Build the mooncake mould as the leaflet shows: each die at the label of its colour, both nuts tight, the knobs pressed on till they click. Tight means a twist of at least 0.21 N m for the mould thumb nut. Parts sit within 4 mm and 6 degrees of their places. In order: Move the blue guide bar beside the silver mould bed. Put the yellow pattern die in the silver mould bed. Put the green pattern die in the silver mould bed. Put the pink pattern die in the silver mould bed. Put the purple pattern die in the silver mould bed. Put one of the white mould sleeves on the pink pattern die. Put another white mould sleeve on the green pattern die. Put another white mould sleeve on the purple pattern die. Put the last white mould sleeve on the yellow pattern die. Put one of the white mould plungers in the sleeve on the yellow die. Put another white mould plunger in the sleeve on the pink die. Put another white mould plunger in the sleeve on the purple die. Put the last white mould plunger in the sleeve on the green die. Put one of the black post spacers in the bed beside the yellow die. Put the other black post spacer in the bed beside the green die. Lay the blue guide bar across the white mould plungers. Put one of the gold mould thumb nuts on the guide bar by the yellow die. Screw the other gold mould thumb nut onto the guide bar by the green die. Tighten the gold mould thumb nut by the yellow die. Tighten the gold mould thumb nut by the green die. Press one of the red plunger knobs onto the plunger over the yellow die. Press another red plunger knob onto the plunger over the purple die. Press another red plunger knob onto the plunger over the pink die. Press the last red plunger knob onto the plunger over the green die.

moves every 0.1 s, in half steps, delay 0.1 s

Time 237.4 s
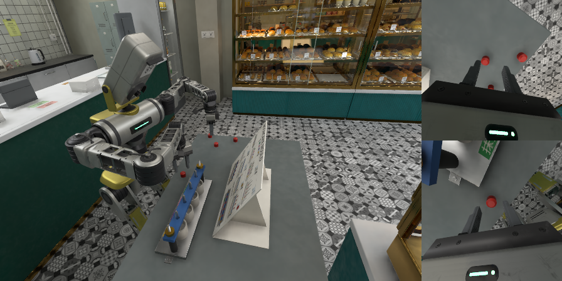C532 R457661449500600500413499451048e449602378 L492652521500600500491500600048e448596578

L489522558500462500500
L489522558500464500500e439498501
L489522558501466502500
L491522549500470500500
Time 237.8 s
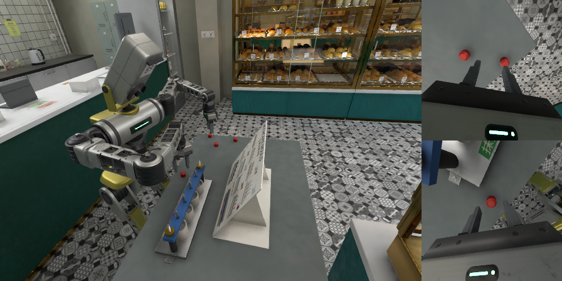C532 R457661449499600500413499451048e449602378 L489657534500600500464500593048e434595579

L492522540502476499500
L494518527502484499500
L497514516500490500500
hold
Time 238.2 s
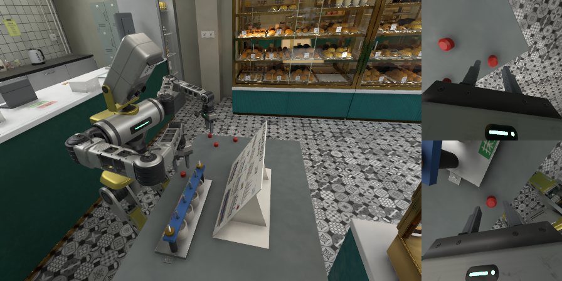C532 R457661449500600500413499451048e449602378 L488661540500600500451500587048e428594578

hold
hold
hold
R498508501
R499516503
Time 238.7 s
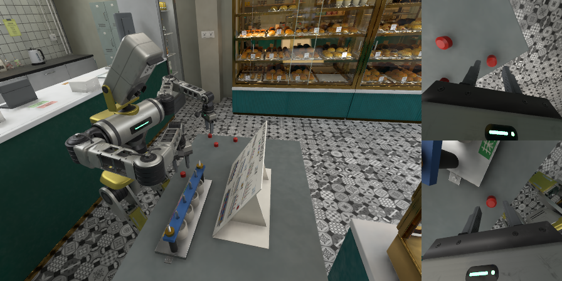C532 R457662449500600500413500451048e449602378 L488661540500600500451500587048e428594578

R501524502
R501530502
R500532500
R500528500
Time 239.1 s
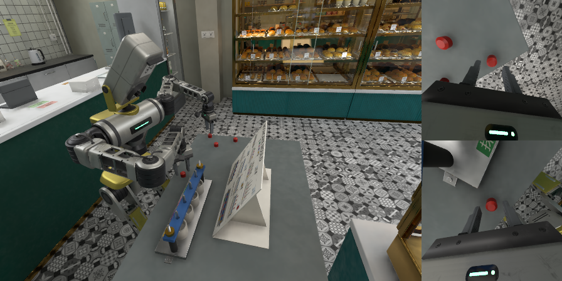C532 R457667450499600500413499451048e449605378 L488661540500600500451500587048e428594578

R502520499
R500510500
R500504500
hold
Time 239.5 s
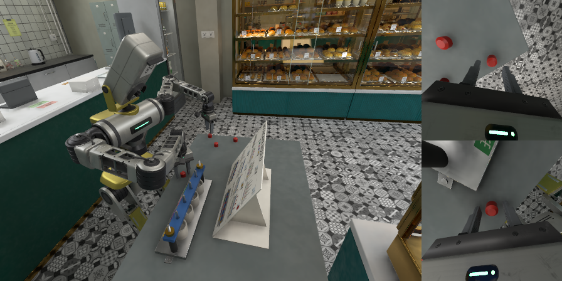C532 R457671449500600500413499451048e449607378 L488661540500600500451500587048e428594578

R500500500499500498463
hold
hold
hold
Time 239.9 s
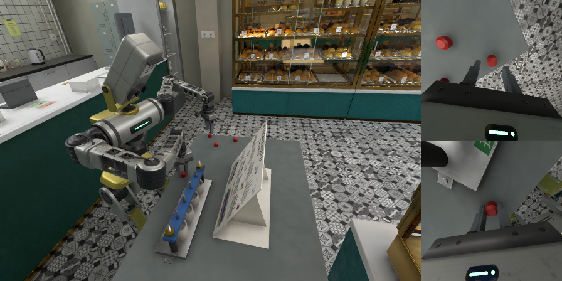C532 R457671449500600499413500451025e449607379 L488661540500600500451500587048e428594578

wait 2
R499490498
R500478494500498500500
R502464480500492500500
R505454465500486500500
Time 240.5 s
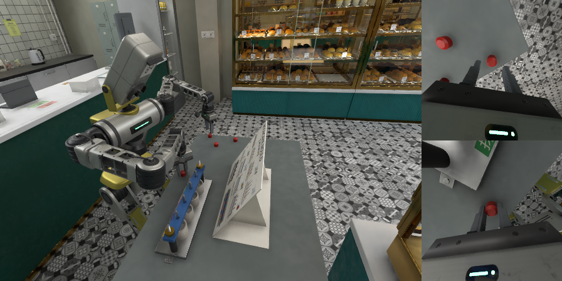C532 R457669449500600500413500451024e449606378 L488661540500600500451500587048e428594578

R505446446501480502500
R507442430501474502500
R508444420500468500500
R508450415500466500500
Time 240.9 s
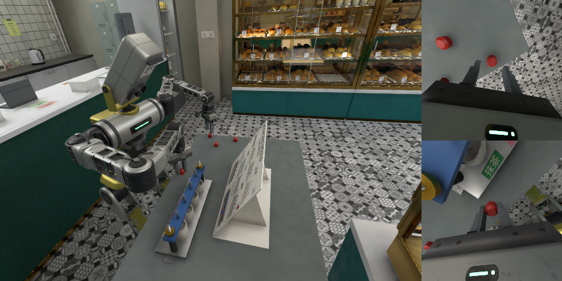C532 R458656435500600500424500436024e440597363 L488661540500600500451500587048e428594578

R510456413500466500500
R511460410498466501500
R511462410498466501500
R509462411500466500500
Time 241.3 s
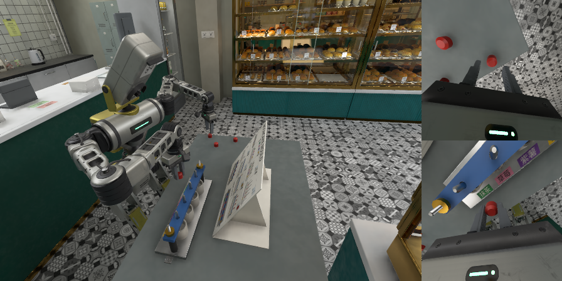C532 R460646416500600500443500418024e427594349 L488661540500600500451500587048e428594578

R509464411500464500500
R511464410498464501500
R511468410498464501500
R509474411500464500500
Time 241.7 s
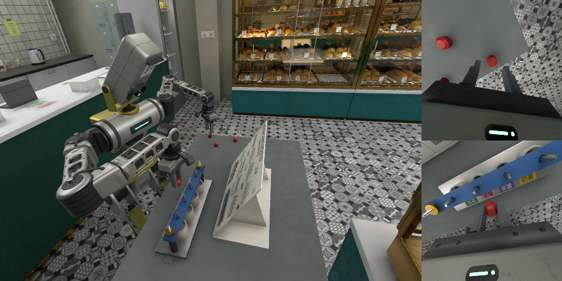C532 R462639398500600500464500407024e416593343 L488661540500600500451500587048e428594578

R509480411500466500500
R510488413500466500500
R509498425497470499500
R506504441497476499500
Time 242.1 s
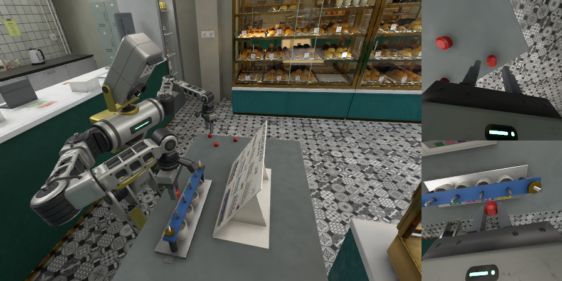C532 R464634376500600501492501400024e404594337 L488661540500600500451500587048e428594578

R504506461500484500500
R503506478500492500500
R501504491
hold
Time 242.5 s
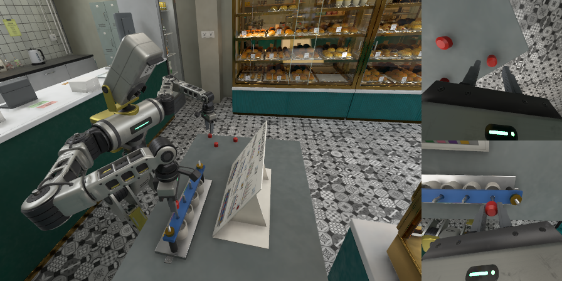C532 R465635369500600500503500400024e401595336 L488661540500600500451500587048e428594578

R500500500
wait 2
R500502500 L500506500
R500508500 L500514500
R500514500500498500500 L501524502
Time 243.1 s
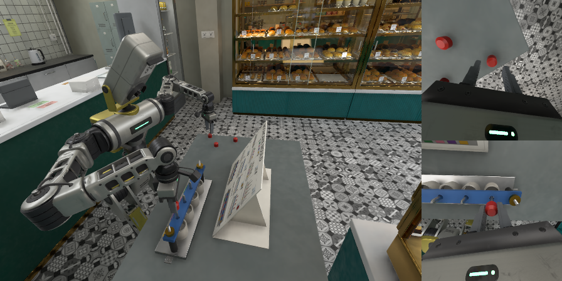C532 R465636368500600500503500400024e401595336 L488662540500600500451500587048e429594578

R500516500 L501532502e505504503
R500516500 L500532500e505506503
R500514500 L500528500e505504503
R500512500 L500520500
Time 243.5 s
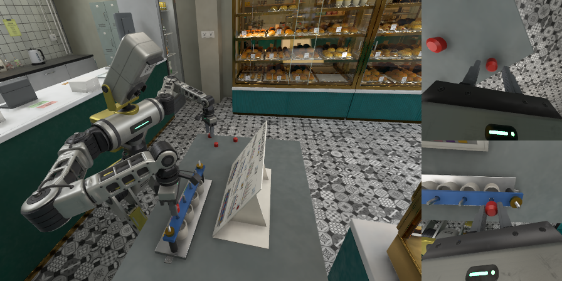C532 R465639368500600500503500400024e401596336 L488668540500600500451500587048e430595578

R500508500 L500510500
R500506500 L500506500
R500504500
hold
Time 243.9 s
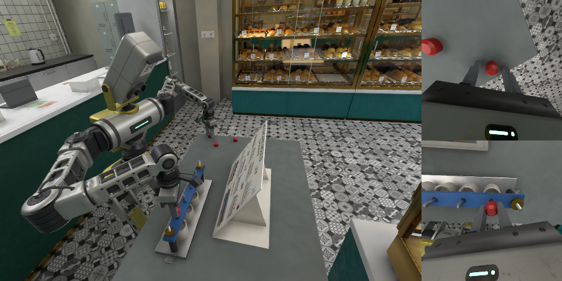C532 R465641368500600500503500400024e401596336 L488671540500600500451500587048e431595578

hold
L500498500500500500463
hold
hold
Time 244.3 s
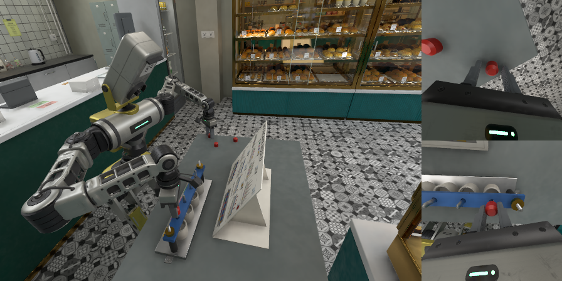C532 R465641368500600500503500400024e401597336 L488671540500600500451500587025e431595578

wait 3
R500502500
R500506500
R500510500
R500510500
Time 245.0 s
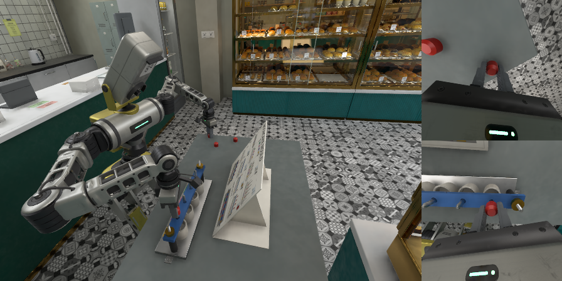C532 R465642368500600500503500400024e401597336 L488671540500600500451500587025e431595578

R500516500
R500520500
R498524501
R500524500
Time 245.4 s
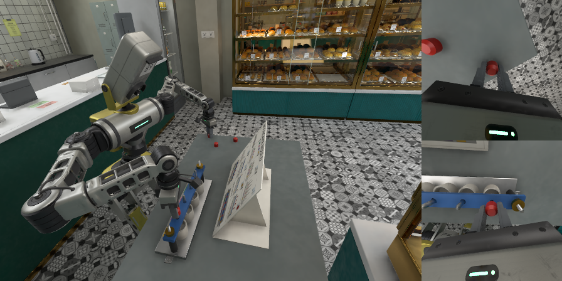C532 R465642368501600500503500400024e401597336 L488671541500600500451500587025e431595578

hold
hold
R497518499
R497512499
R500506500
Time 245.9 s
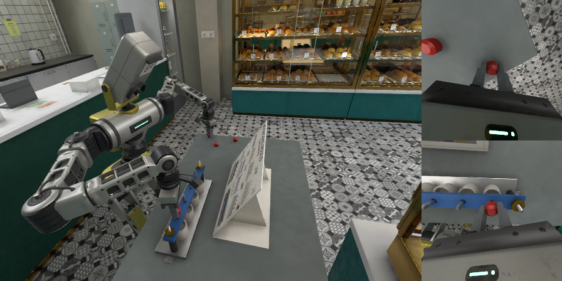C532 R465642368501600500503500400024e401597336 L488671541500600500451500587025e431595578

R500502500
R498500501
L500500500
hold
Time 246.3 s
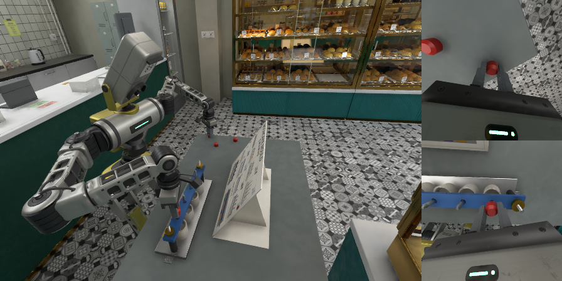C532 R465642368501600500503500400024e401597336 L488671540500600500451500587025e431595578

hold
R500502500500500500515e504510499 L499492498e491514499
R500500500 L502480493500498500500
R500490500 L505468477500496500500
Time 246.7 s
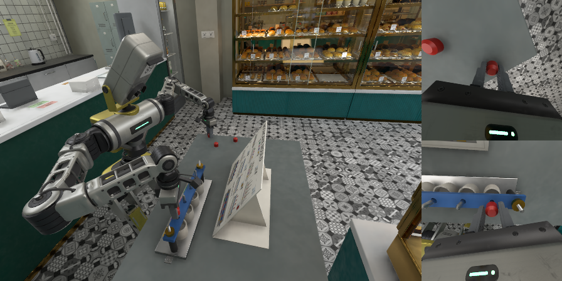C532 R465642369500600500503500400039e401599336 L488669540500600500451500587025e430597578

R499474498 L508462460500494500500
R492460496 L512460439500492500500
R483444493500496500500 L515460422498488501500
R465440482500492500500 L517462410498486501500
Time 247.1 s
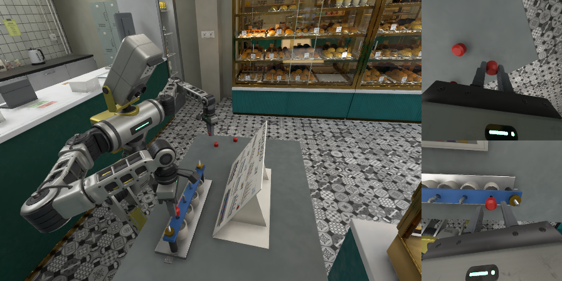C532 R463635368501600500504500400039e401596336 L490661529500600500446500584025e436597579

R445446474501488502500e444466491 L518466406500486500500e608516482
R426458467501486502500e423474489 L515466403500486500500e615516471
R412470463500482500500e411496491 L511466404500484500500
R404480458500480500500e402508496 L502468403500484500500
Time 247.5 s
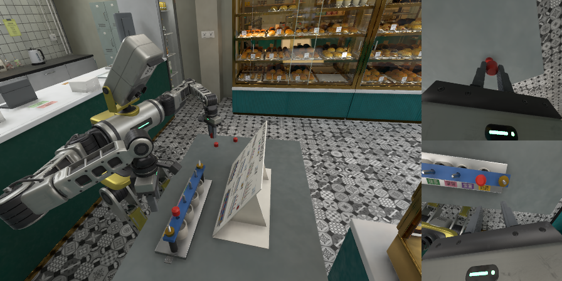C532 R450624362500600500514500401039e389591334 L494653508500600500437500578025e460600575

R404486456501480502500 L496470403498484501500
R406492457501480502500 L487470403498484501500
R411500459500482500500 L483472402500486500500
R424514466500484500500 L479472404500486500500
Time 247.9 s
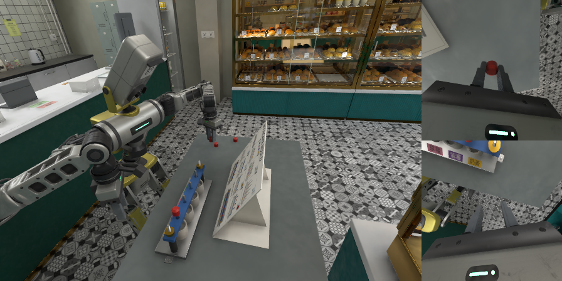C532 R426621352501600500530500405039e361595336 L491645484500600501428500569025e490600555

R439524474499488503500 L479472404498484501500
R461524483499492503500 L479472404498484501500e565478390
R480520490 L479472402500484500500e556474387
R492512496500498500500 L479472402500486500500e543472385
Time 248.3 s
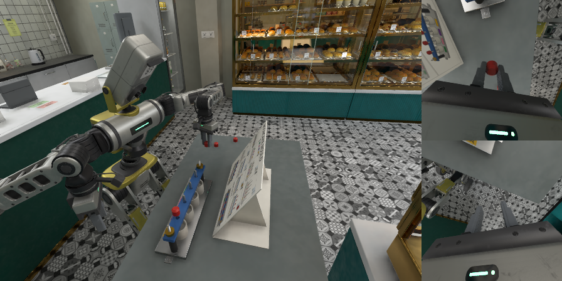C532 R417626348500600500536500407039e350598340 L486639463500600501420500560025e506595531

L477472404498486501500
L477474404498484501500
L479478402498484501500
L479482402499486498500
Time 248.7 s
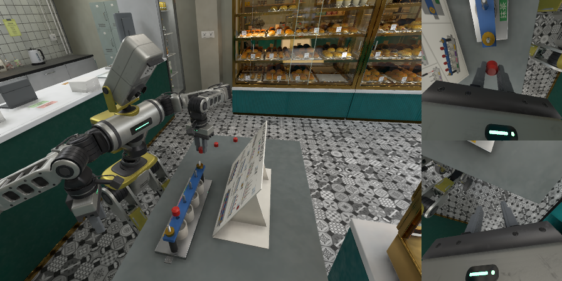C532 R417627348500600500537500407039e350598340 L481633441499600500413499550025e510590506

L479488402499486498500
L478496400498484501500
L480502399498484501500
L480504399497486499500
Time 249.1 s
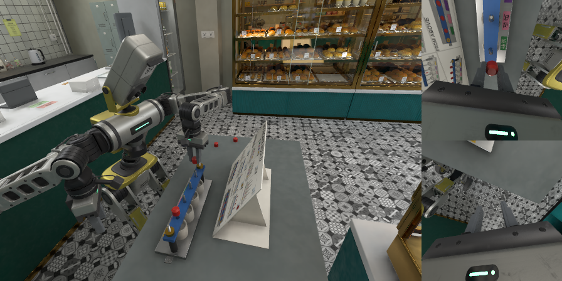C532 R417627348500600500537500407039e350598340 L477632422499600501409499541025e508588488

L477504398497486499500
L480504399497484499500
L481506403498484501500
L483508415498488501500
